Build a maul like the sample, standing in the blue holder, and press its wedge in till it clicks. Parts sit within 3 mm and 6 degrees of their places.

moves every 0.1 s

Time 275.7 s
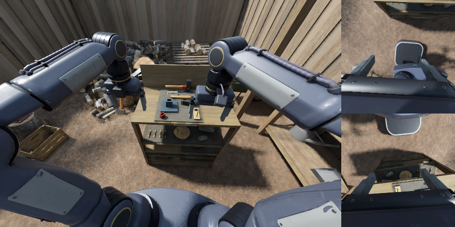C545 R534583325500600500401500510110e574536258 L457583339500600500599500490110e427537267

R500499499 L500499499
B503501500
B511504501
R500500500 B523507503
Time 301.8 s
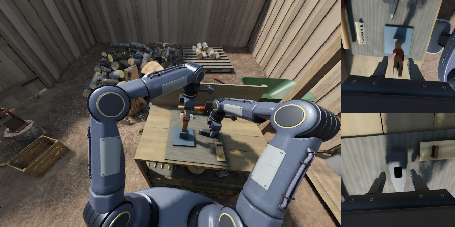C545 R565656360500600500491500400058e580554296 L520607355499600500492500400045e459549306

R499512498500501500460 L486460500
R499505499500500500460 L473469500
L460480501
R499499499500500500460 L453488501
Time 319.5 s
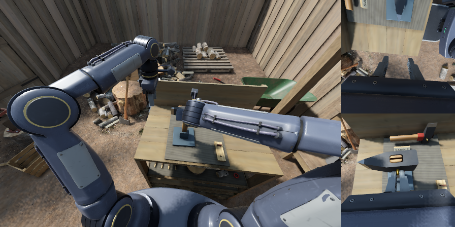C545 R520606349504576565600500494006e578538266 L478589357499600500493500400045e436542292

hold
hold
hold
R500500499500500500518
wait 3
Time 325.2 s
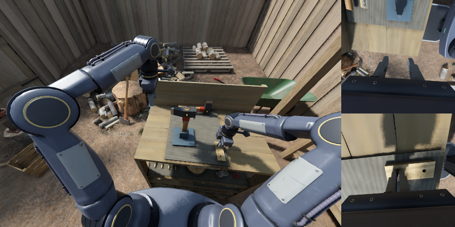C545 R574659337500600500488500401005e591549280 L478589357499600500493500400045e436542292

R498478500
R492464502
R486455503500499500500
R481449505
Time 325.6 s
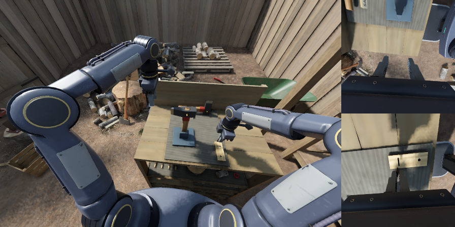C545 R571645338500600500489500401005e588545274 L478589357499600500493500400045e436542292

R479448506
R479449507500499500500
R478448507
R478448506499499500500
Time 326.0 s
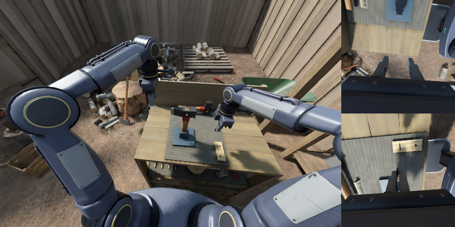C545 R562624341500600501490501400005e585542269 L478589357499600500493500400045e436542292

R477448506499499500500
R477451507500499500500
R474452508
R467458510500499500500
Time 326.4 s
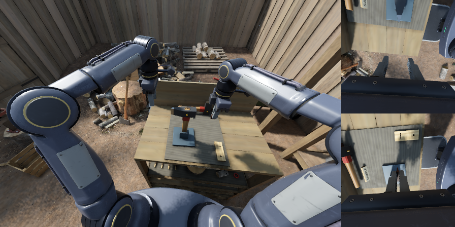C545 R550600345500600500491500400005e581541272 L478589357499600500493500400045e436542292

R460466513
R455477515500499500500
R452485516
R456494514
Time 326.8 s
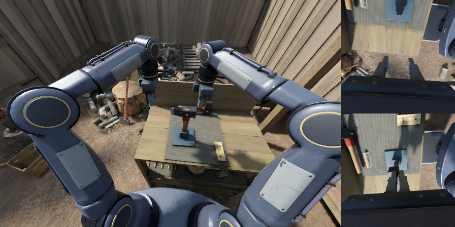C545 R531590351500600500493500400005e572543283 L478589357499600500493500400045e436542292

R464502511
R475505508500499500500
R482504505
R491503502
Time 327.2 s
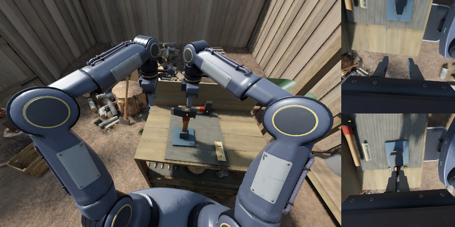C545 R521592354500600499494499400005e565546291 L478589357499600500493500400045e436542291

R498501500501500500500
hold
hold
R500500499
R500502499
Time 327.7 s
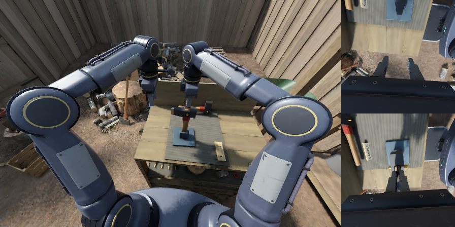C545 R521593355500600500494500400005e565546291 L478589357499600500493500400045e436542291

R500504499499500499500
R500505500
R500505500
R500505499
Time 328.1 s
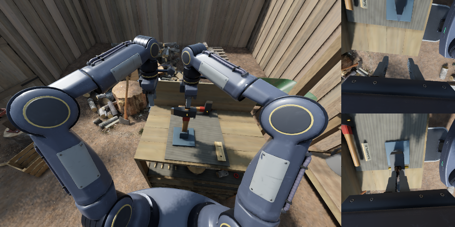C545 R521595355501600499494499400005e564547292 L478589357499600500493500400045e436542291

R500505498
R501505498
R501505498
hold
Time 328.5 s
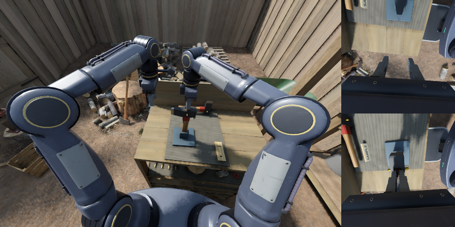C545 R521597355501600499494499400005e565546291 L478589357499600500493500400045e436542291

hold
hold
hold
R500500499500500501511
hold
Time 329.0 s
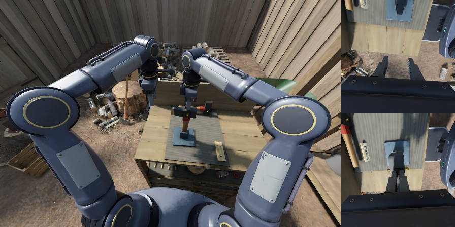C545 R521597355501600499494499400005e565546291 L478589357499600500493500400045e436542291

hold
hold
hold
hold
R500497498
